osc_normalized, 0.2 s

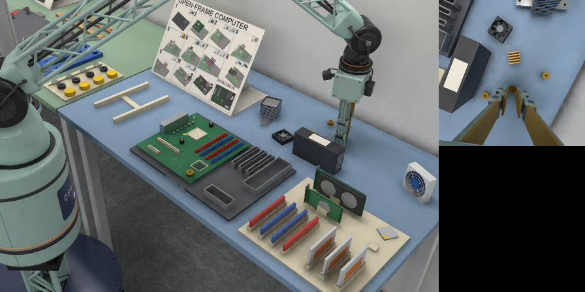R 961 148 811, 0 0 -100, 45 89 0, 19. Base. Camera 595 -1118 1744, -1 79 -61, 100 1 1

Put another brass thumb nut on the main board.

[-0.009, 0.000, 0.065, 0.000, 0.000, 0.007, 1.00, 0.000, 0.000, 0.000]
